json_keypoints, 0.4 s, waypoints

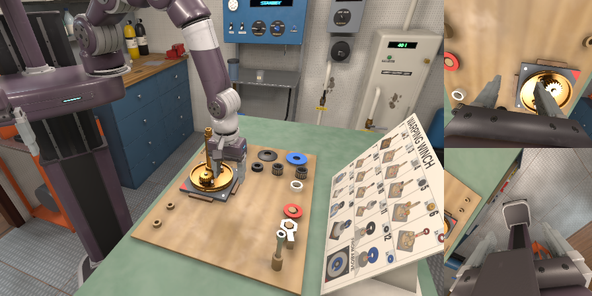R 345 -67 292, 0 0 -100, 0 -100 0, 94. L 426 399 100, 0 5 -100, -81 -58 -3, 66. Base. Camera 910 112 548, -74 41 -53, 50 87 -3
{"right": {"points": [345.4, -66.7, 411.7, 345.1, -9.8, 291.6, 345.1, -123.8, 291.7]}, "left": {"points": [426.1, 393.2, 219.9, 390.8, 374.3, 98.9, 460.9, 424.3, 101.3]}, "base": [0.0, 0.0, 0.000]}

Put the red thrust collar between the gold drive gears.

{"right": {"points": [343.6, -67.2, 412.2, 343.4, -10.3, 292.2, 343.4, -124.3, 292.2]}, "left": {"points": [471.0, 467.8, 202.8, 486.2, 423.9, 84.1, 527.1, 499.2, 92.7]}}
